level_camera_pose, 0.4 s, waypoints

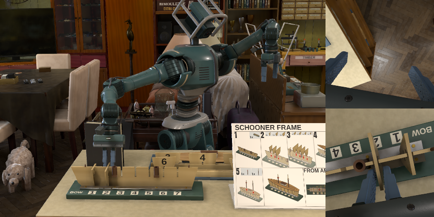R -209 578 1388, -3 94 -35, -100 0 6, 15. L 518 350 1942, 0 100 0, 64 0 77, 110. Base. Camera 667, 0 25 97, 100 2 0
R448644597497594465400500506015 L629587736500600500564500577110 B500500500

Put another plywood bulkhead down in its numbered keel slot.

R449631598499594465400500501018
